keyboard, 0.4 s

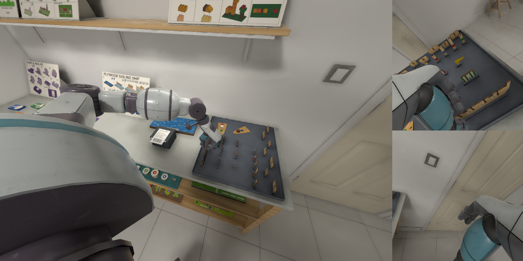R 557 145 94, 0 100 0, 74 0 68, 119, tips 21 -14 152, 30 130 154, 6 130 155. L 71 588 471, -15 99 5, -94 -15 31, 12, tips 21 -28 153, 30 -60 149, 7 -61 148. Base. Head 48 44. Camera 641, 0 69 72, 100 0 0

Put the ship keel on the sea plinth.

L> x5 thumb 0 -6 1
